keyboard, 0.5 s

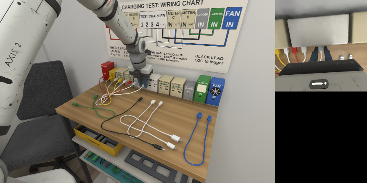R 14 348 674, 13 97 22, 87 0 -50, 20. Base. Camera 398, -2 50 87, 100 5 0

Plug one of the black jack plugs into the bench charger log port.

> a7 r28 s14 z10
